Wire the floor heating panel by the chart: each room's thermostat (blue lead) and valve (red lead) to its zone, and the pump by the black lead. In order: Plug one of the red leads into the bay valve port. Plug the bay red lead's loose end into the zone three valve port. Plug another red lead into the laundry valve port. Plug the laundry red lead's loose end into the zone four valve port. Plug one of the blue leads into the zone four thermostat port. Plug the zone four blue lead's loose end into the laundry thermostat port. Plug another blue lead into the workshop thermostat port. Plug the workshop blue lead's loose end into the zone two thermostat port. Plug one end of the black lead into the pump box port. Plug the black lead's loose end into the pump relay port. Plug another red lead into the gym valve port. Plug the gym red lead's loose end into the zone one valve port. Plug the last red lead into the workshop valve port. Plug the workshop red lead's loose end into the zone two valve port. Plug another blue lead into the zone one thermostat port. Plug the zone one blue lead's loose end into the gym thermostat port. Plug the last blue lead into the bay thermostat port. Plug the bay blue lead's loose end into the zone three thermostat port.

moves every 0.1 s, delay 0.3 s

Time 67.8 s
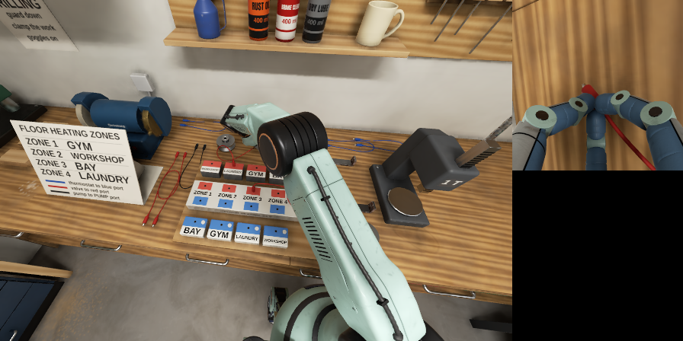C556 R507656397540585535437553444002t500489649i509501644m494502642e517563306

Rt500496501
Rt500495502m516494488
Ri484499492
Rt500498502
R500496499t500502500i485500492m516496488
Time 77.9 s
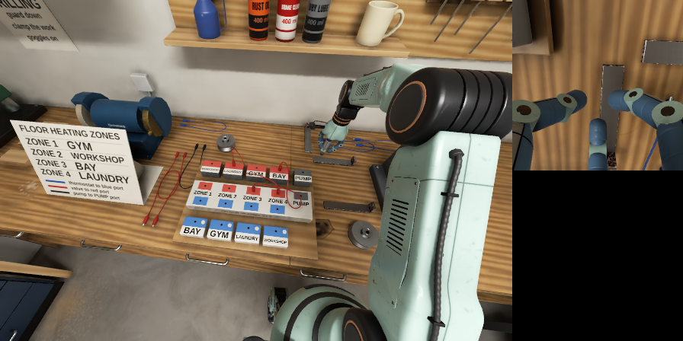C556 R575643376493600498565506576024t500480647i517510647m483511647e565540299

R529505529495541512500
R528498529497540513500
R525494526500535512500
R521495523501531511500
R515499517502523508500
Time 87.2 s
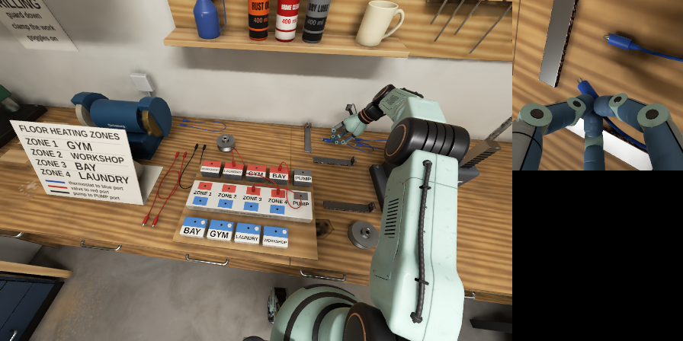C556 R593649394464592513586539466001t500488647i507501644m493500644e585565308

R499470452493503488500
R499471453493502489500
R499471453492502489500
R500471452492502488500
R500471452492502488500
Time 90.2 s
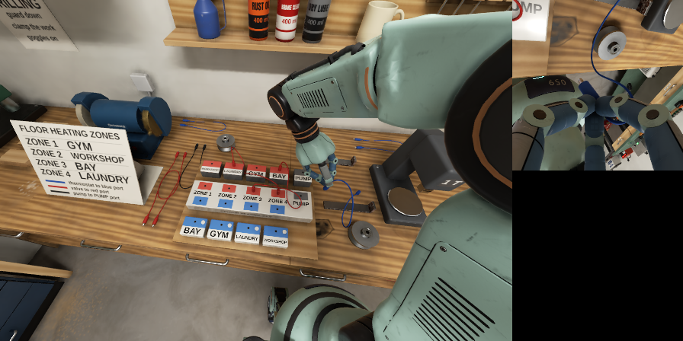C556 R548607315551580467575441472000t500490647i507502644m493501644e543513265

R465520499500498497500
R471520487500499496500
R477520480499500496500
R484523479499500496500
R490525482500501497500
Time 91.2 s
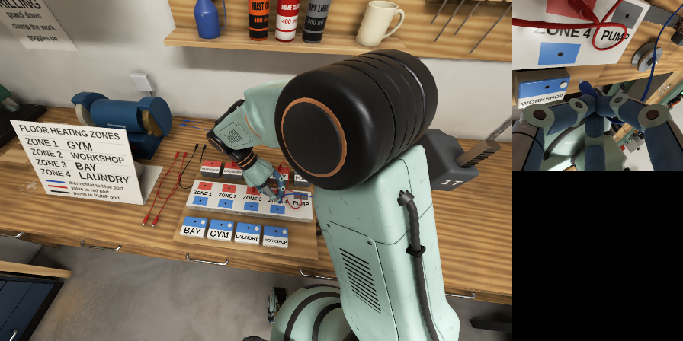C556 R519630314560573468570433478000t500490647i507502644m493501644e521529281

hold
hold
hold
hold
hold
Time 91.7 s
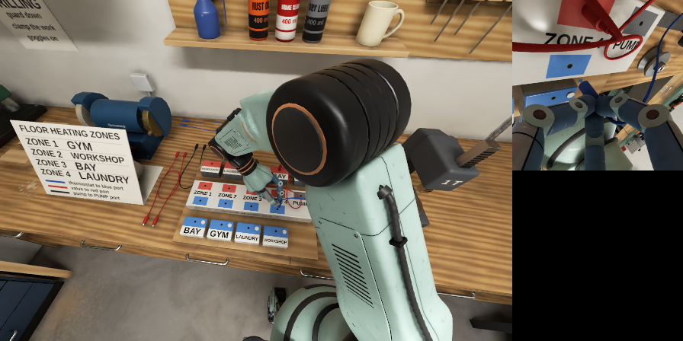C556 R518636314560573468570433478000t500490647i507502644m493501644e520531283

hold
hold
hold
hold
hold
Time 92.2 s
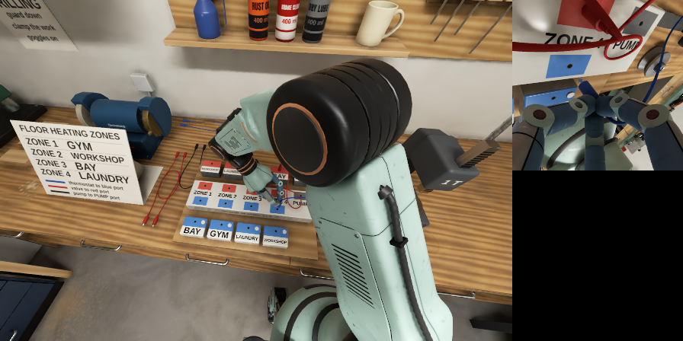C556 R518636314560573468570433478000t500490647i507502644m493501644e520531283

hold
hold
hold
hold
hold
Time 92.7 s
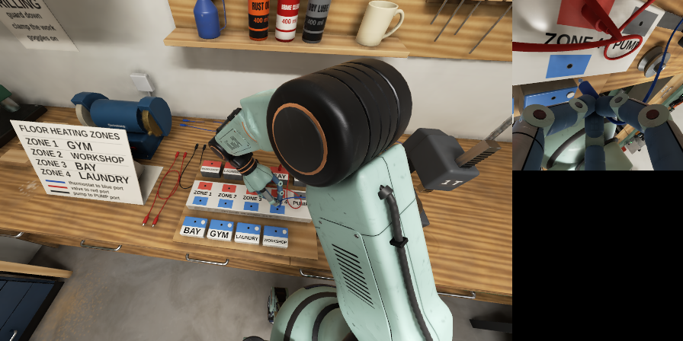C556 R518636314560573468570433478000t500490647i507502644m493501644e520531283

hold
hold
hold
hold
hold
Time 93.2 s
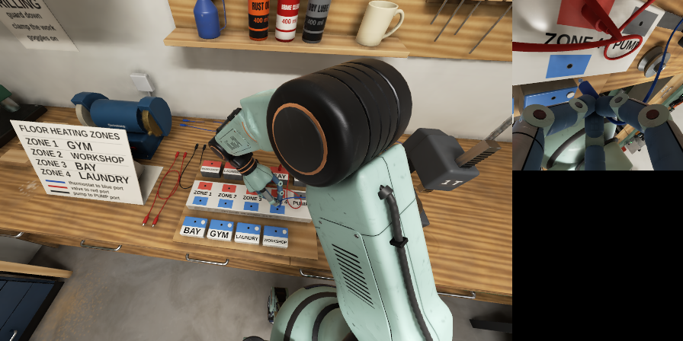C556 R518636314560573468570433478000t500490647i507502644m493501644e520531283

hold
hold
hold
hold
hold
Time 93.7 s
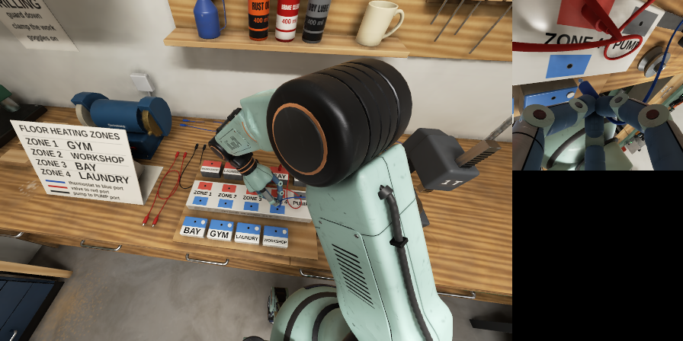C556 R518636314560573468570433478000t500490647i507502644m493501644e520531283

hold
hold
hold
hold
hold
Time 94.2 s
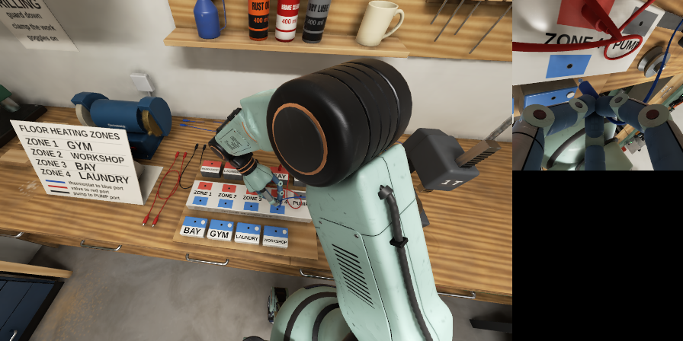C556 R518636314560573468570433478000t500490647i507502644m493501644e520531283

hold
hold
hold
hold
hold
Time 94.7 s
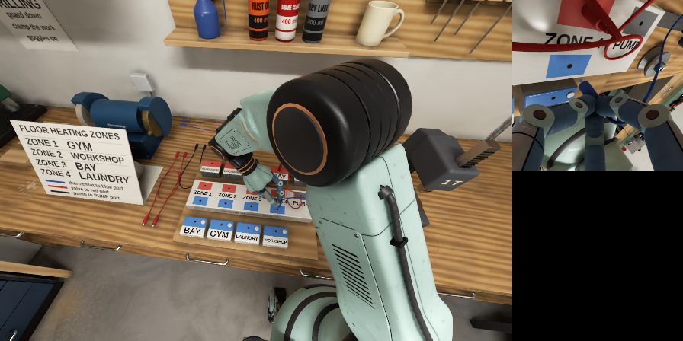C556 R518636314560573468570433478000t500490647i507502644m493501644e520531283

hold
hold
hold
hold
hold
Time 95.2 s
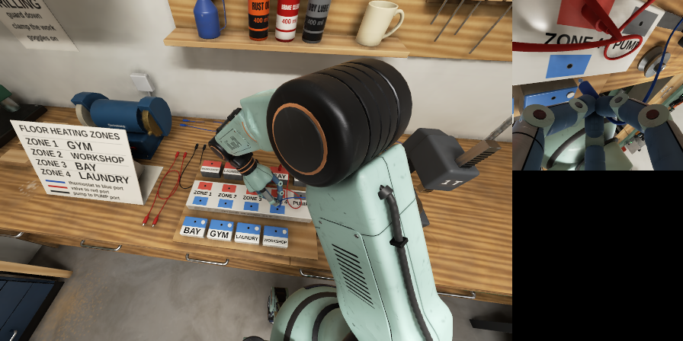C556 R518636314560573468570433478000t500490647i507502644m493501644e520531283

hold
hold
hold
hold
hold
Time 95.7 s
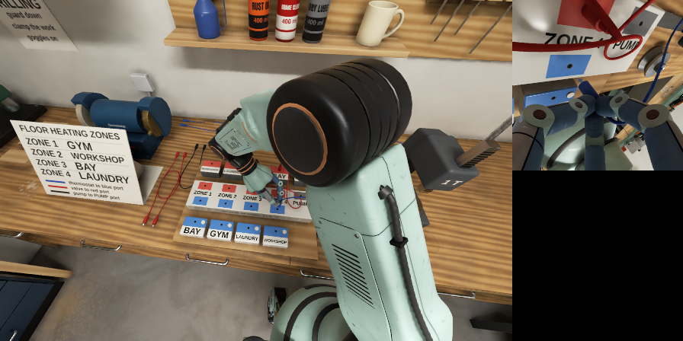C556 R518636314560573468570433478000t500490647i507502644m493501644e520531283

hold
hold
hold
hold
hold
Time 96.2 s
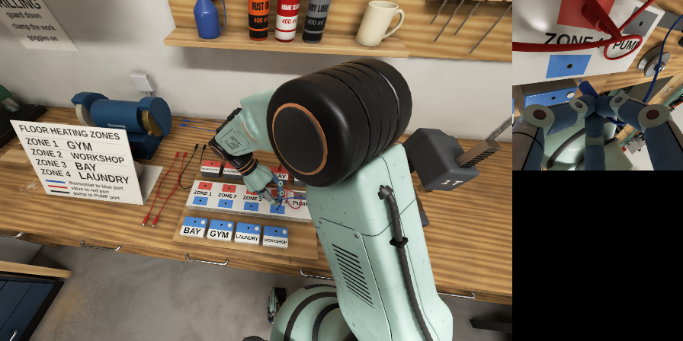C556 R518636314560573468570433478000t500490647i507502644m493501644e520531283

hold
hold
hold
hold
hold
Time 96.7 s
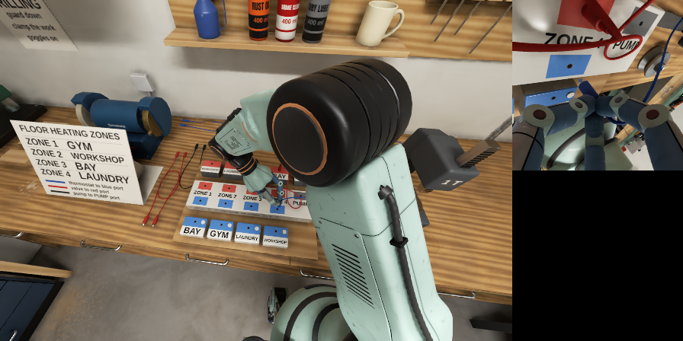C556 R518636314560573468570433478000t500490647i507502644m493501644e520531283

hold
hold
hold
hold
hold
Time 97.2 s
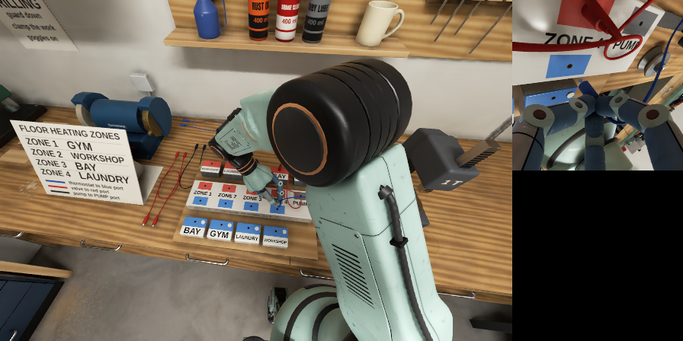C556 R518636314560573468570433478000t500490647i507502644m493501644e520531283

hold
R499503501500500499500
R498506501499500498500
R497509502499500498500
R498511502499500498500
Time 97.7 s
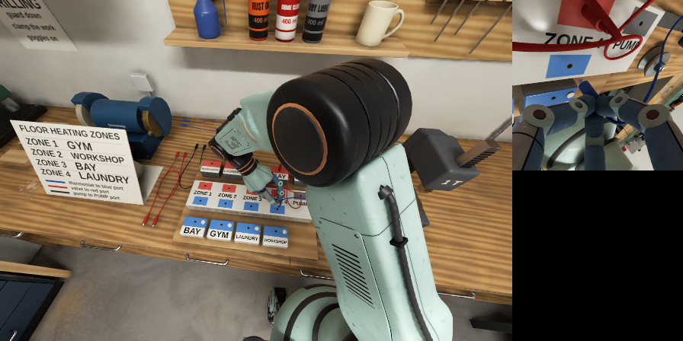C556 R518636314560573468570433478000t500490647i507502644m493501644e520531283

R499510501
R499508500500500499500
R499505500
R500504500
hold
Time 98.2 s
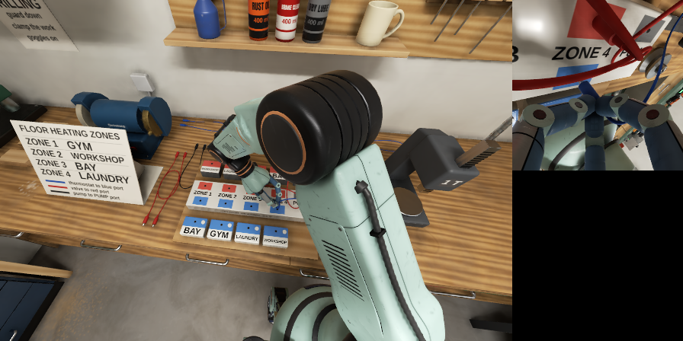C556 R518640314562571467568430479000t500490647i507502644m493501644e517535286

Rt500500499
hold
hold
R500499500t500501500
R500496500
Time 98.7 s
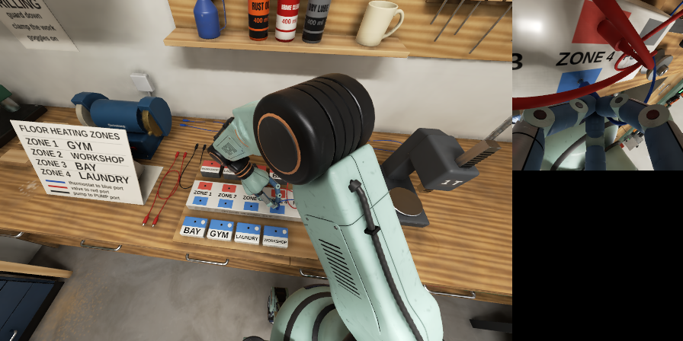C556 R517642315563571467568430478000t500490647i506502644m493501644e516536287

R500491500
R500488500
R500492500t500503499
Rt500504498
Rt500505497
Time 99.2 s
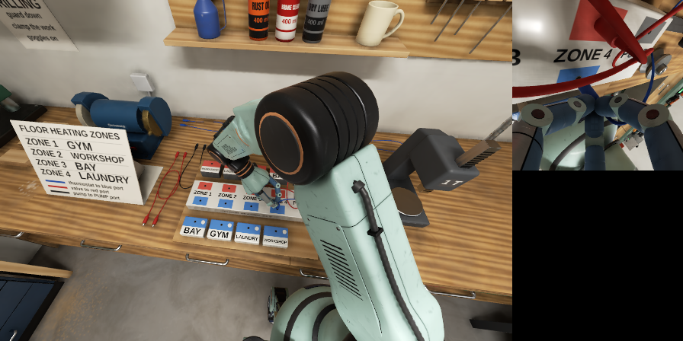C556 R517640315563571467568430478001t500489647i507502644m493500644e517535286

Rt500505497
Rt500506497
R500502499
R501504499501500501500t500501500
R501506499
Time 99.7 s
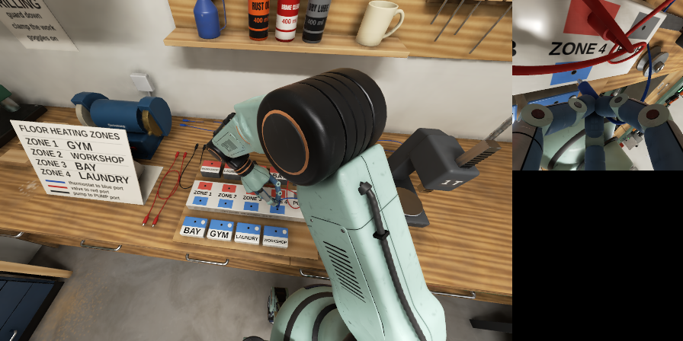C556 R517638315563571467568430478000t500490646i506502644m493501644e517534285

R501506499501500501500
R500506500
R500505500t500503499
R500505500
R500503500
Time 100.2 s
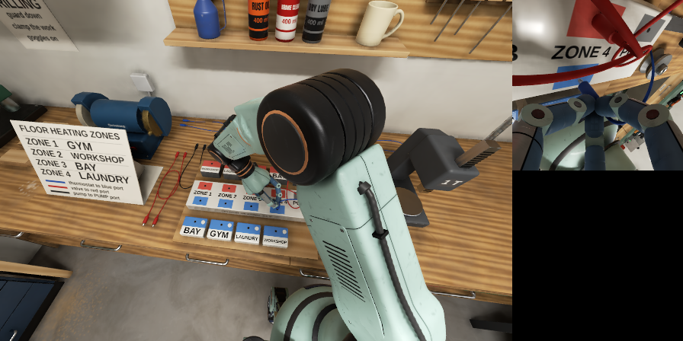C556 R518640314562572468569431478001t500489647i506502644m493500644e517534285

R500502500
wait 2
R500499500
R500496500
R500491500
R500488500
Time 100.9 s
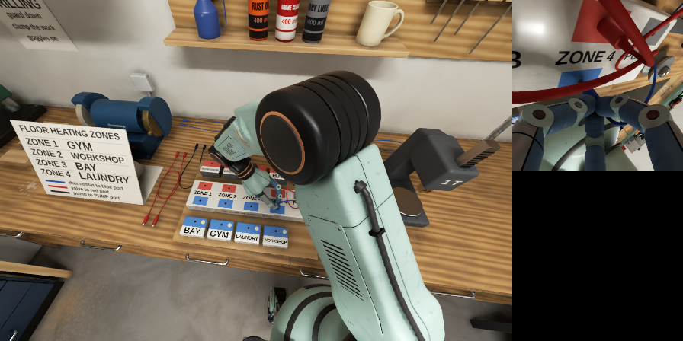C556 R518642314562572468569431477000t500490647i506502644m493501644e517535286

R500492500
hold
hold
R500502500
R500504500
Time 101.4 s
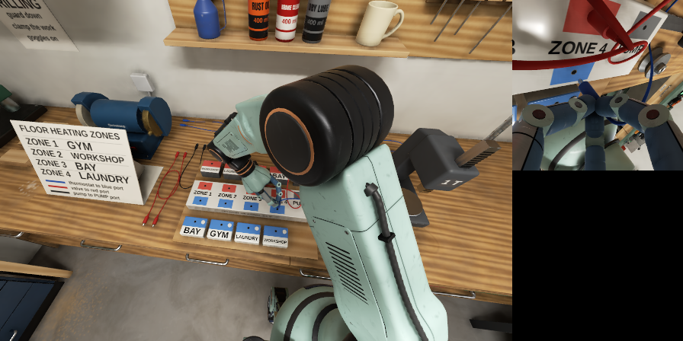C556 R518638314562572468569431477000t500490647i506502644m493501644e518533284

R500506501500500499500
R500506501
R500506500
R500506500
R500504500
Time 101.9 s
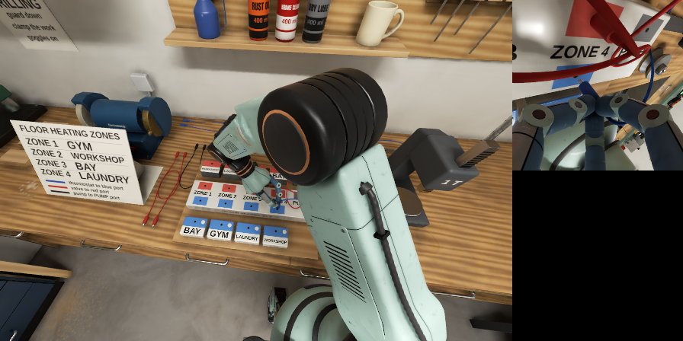C556 R518640314562571468568430477000t500490647i506502644m493501644e517534285

R500503500
hold
hold
hold
R500499500
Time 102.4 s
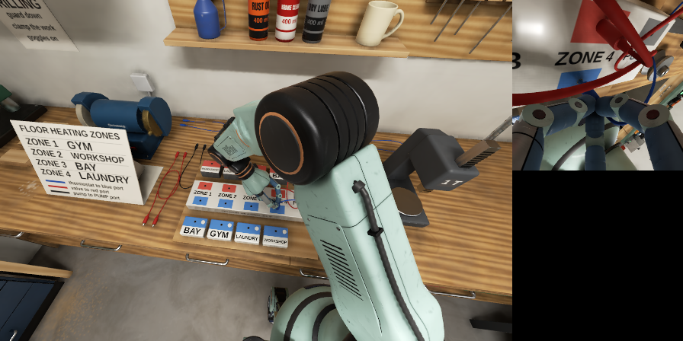C556 R518642314562571468568430477000t500490647i506502644m493501644e517536286

R500496500
R500491500
R500488500
R500492500
R500497500
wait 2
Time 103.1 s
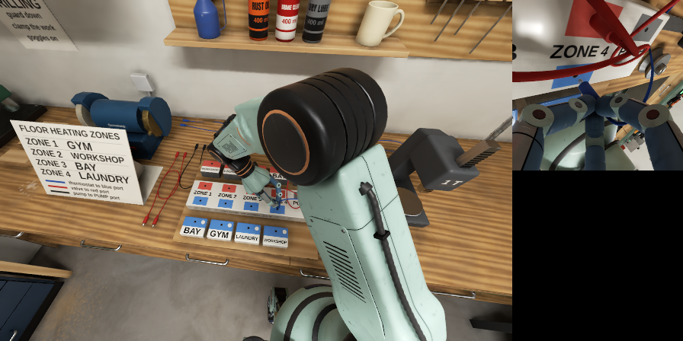C556 R518639314562572468568431477000t500490647i506502644m493501644e518534285

R500502500
R499505500
R499507500
R500507499
R500506499
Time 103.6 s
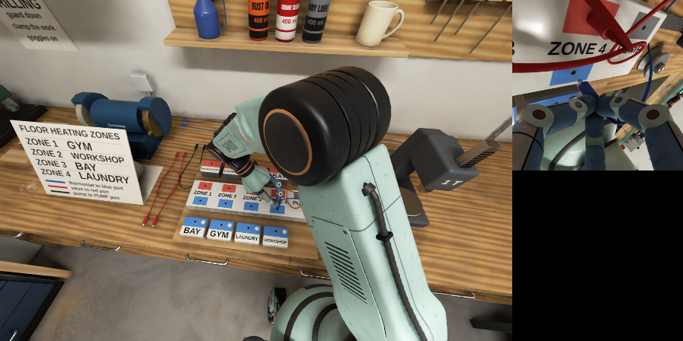C556 R518638314562571468568430477000t500490647i506502644m493501644e518534285

R500506500
R500504500
R500503500
hold
hold
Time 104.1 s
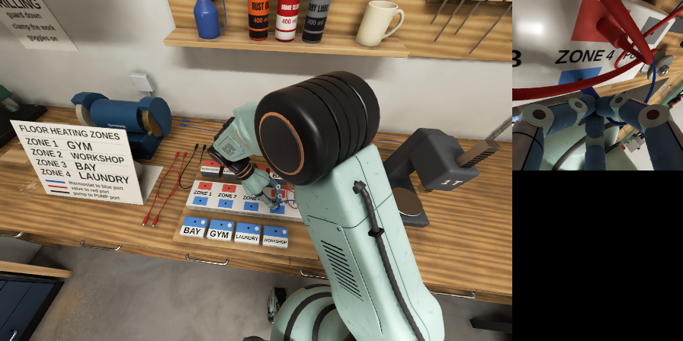C556 R518642314562571468568430477000t500490647i506502644m493501644e517535286

hold
R500503500
R500504500
R500505500
R500506500
R500507500
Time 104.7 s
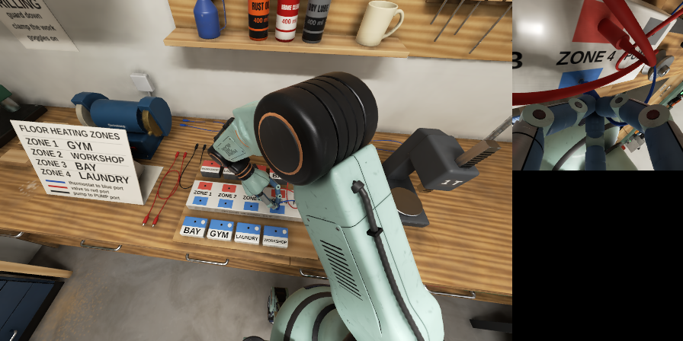C556 R517642314562571468568430477000t500490647i506503644m492501644e516536286

R500507501
R500506501t500499500
hold
Ri491491493
hold
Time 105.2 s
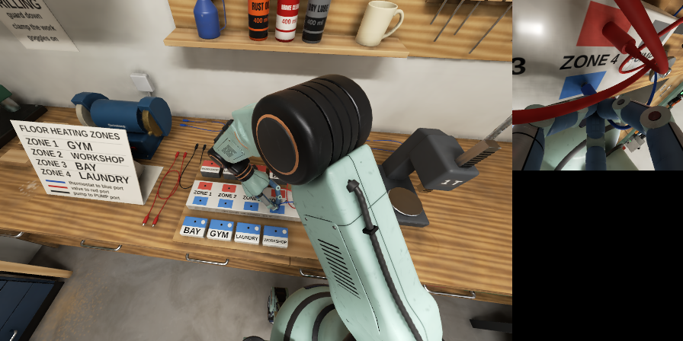C555 R517644314563571468568430477001t500491647i505505644m491503645e516537287

hold
Rt500501500m514497492
hold
R500503500
R500504501
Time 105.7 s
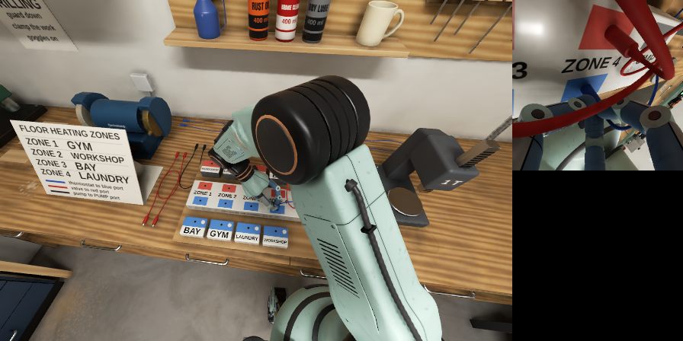C556 R517645314563571468568430477001t500489647i505504643m491501645e516537287

R500505501
R500506501
R500507500
R500508500
hold
hold
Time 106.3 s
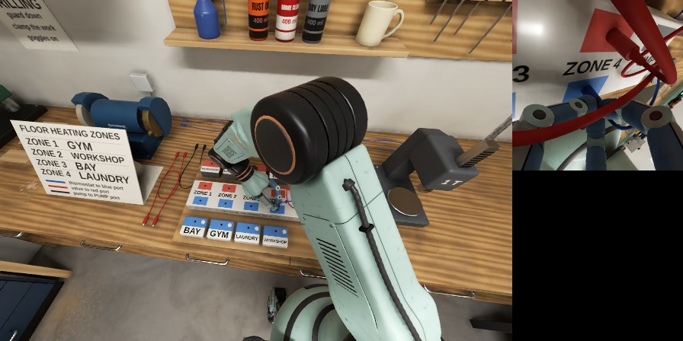C555 R517645315563571468568430477002t500490647i506506644m491503645e515538288

hold
R502503499
R502500499
R501498500
R500497500
hold
Rt500502498i489495493m513498493
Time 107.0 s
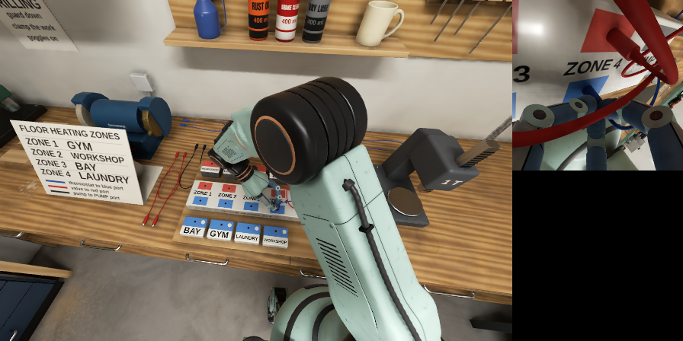C556 R517645315563571468568430477002t500490647i506505644m492503645e515538288

Rt500503498
Rt500504497
Rt500503499
R500499500t500501500
R500498500
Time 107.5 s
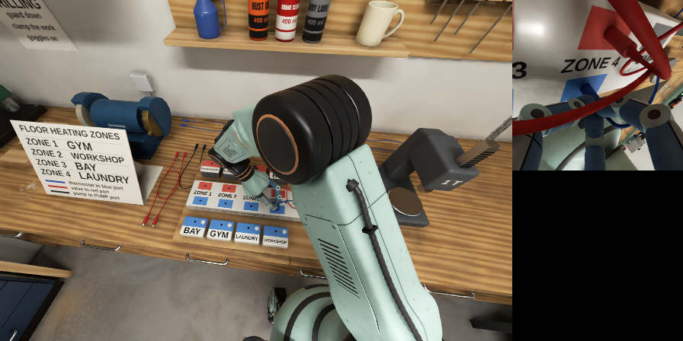C556 R517644314562571468568430477001t500490646i507502644m492501644e516537287

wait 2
Rt500503499
Rt500504499
Rt500494499i508507503m493508502
Rt500489499i513510503m488512503
Rt500489499i515512503m486513503
Rt500495500i508505501m492506501
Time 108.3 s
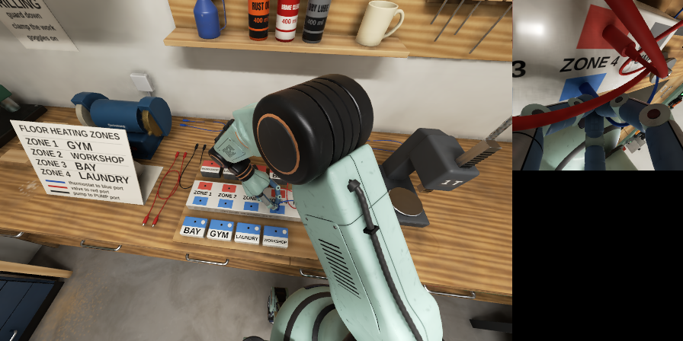C556 R518644314562572468568431477001t500489647i507502644m492501644e516537287

Ri501500500m499500500
Rt500501501i498498500
Rm502498500
R499500501t500501500
R498497501
R496494502
R492489504
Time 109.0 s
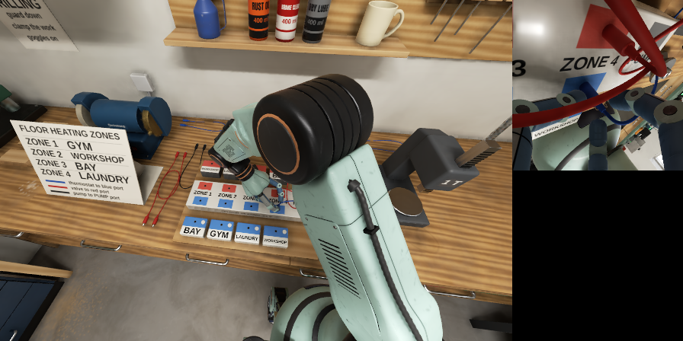C556 R518644314562571468568430477025t500480647i518510647m482511647e516537287

R487484506
R483479508
R482475509500499500500
R486475510501496501500
R493479510501492502500
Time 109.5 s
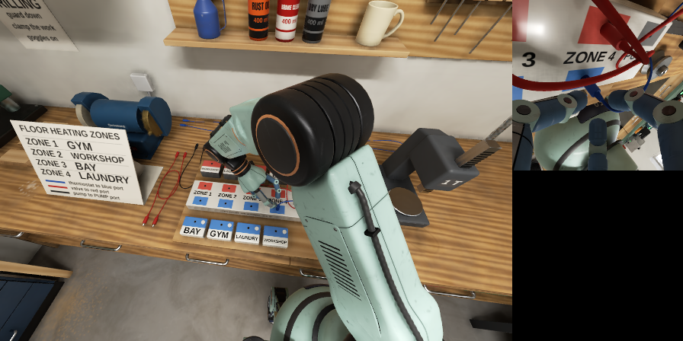C556 R514639316562572468568431477024t500480646i517510647m483510647e515536286

R504484509502484505500
R514488508502477508500
R526492507501470511500
R534496507500464514500
R538499508499461515500
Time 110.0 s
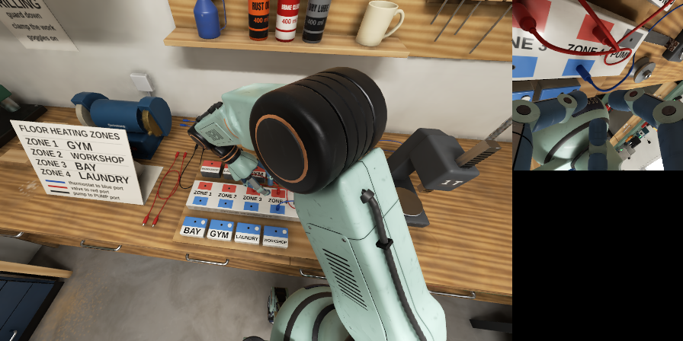C556 R509627322563575478574434486024t500480646i517510647m483510647e517531281

R538500508497461514500
R537502508495460513500
R536503508494461512500
R534505509492462511500
R532506510491464509500
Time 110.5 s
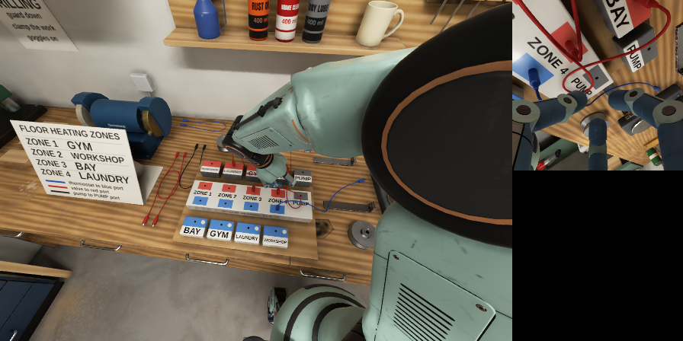C555 R526626327545588513580453538024t500480646i517510647m483510647e535514264

R532507511491464507500
R531508510491464505500
R531509510490463503500
R532509511488462502500
R533510512487460501500
